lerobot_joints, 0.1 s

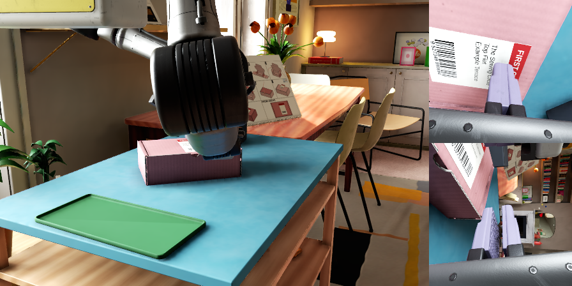R joints -56 15 2 128 -1 9 97, 222 -265 126, 97 17 -17, 15 8 98, 9. L joints 72 -11 -114 85 73 -69 42, 342 -166 96, 0 0 -100, 88 47 0, 0. Torso joints 421. Base. Camera -698 -441 341, 95 20 -25, 20 -98 0
{"right_j1.pos": -56.4, "right_j2.pos": 14.8, "right_j3.pos": 1.8, "right_j4.pos": 128.4, "right_j5.pos": -0.7, "right_j6.pos": 9.0, "right_j7.pos": 97.3, "right_grip.pos": 9, "left_j1.pos": 72.4, "left_j2.pos": -11.2, "left_j3.pos": -113.9, "left_j4.pos": 85.4, "left_j5.pos": 73.3, "left_j6.pos": -69.1, "left_j7.pos": 41.5, "left_grip.pos": 0, "t1.pos": 420.9, "forward.pos": 0.0, "left.pos": 0.0, "turn_left.pos": 0.0}

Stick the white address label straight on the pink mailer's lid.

{"right_j1.pos": -57.1, "right_j2.pos": 16.3, "right_j3.pos": 3.6, "right_j4.pos": 129.1, "right_j5.pos": 0.6, "right_j6.pos": 9.1, "right_j7.pos": 98.3, "right_grip.pos": 10, "left_j1.pos": 70.8, "left_j2.pos": -13.2, "left_j3.pos": -114.5, "left_j4.pos": 85.5, "left_j5.pos": 71.8, "left_j6.pos": -69.5, "left_j7.pos": 44.1, "left_grip.pos": 1, "t1.pos": 421.1, "forward.pos": 0.0, "left.pos": 0.0, "turn_left.pos": 0.0}
